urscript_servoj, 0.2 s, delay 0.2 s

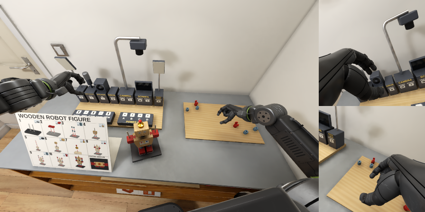R joints -25 53 24 116 65 -56 29, 429 -386 1041, 10 42 -90, 97 -24 0, 23, tips 13 15 105, 13 63 105, 5 36 62, -8 34 55, -18 33 50. L joints 106 65 -111 117 37 -36 87, 581 200 1214, 38 -34 -86, -92 0 -40, 35, tips 13 -15 104, 20 -63 105, 5 -63 106, -8 -33 55, -18 -33 50. Torso joints 872. Base. Head -12 48. Camera 129 -18 1541, 65 -14 -74, -21 -98 0
servoj([-0.4302, 0.9298, 0.4185, 2.0292, 1.1261, -0.9773, 0.5031]) # right
rq_move(183) # right
set_thumb([0.013, 0.015, 0.105]) # right
set_index([0.013, 0.063, 0.105]) # right
set_middle([0.005, 0.036, 0.062]) # right
set_ring([-0.008, 0.034, 0.055]) # right
set_little([-0.018, 0.033, 0.050]) # right
servoj([1.8485, 1.1382, -1.9286, 2.0485, 0.6515, -0.6299, 1.5099]) # left
rq_move(143) # left
set_thumb([0.013, -0.015, 0.104]) # left
set_index([0.020, -0.063, 0.105]) # left
set_middle([0.005, -0.063, 0.106]) # left
set_ring([-0.008, -0.033, 0.055]) # left
set_little([-0.018, -0.033, 0.050]) # left
set_torso([0.872])
set_base([0.000, 0.000, 0.0000])
set_head([-0.2166, 0.8370])

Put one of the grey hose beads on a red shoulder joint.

servoj([-0.4877, 0.8220, 0.4993, 1.8061, 1.0510, -0.8601, 0.4641]) # right
rq_move(202) # right
set_thumb([0.013, 0.018, 0.104]) # right
set_index([0.013, 0.060, 0.105]) # right
set_middle([0.006, 0.036, 0.062]) # right
set_ring([-0.008, 0.034, 0.056]) # right
set_little([-0.018, 0.033, 0.049]) # right
servoj([1.8481, 1.1370, -1.9286, 2.0477, 0.6510, -0.6307, 1.5102]) # left
rq_move(142) # left
set_thumb([0.013, -0.014, 0.104]) # left
set_ring([-0.009, -0.033, 0.055]) # left
set_base([0.000, 0.000, 0.0001])
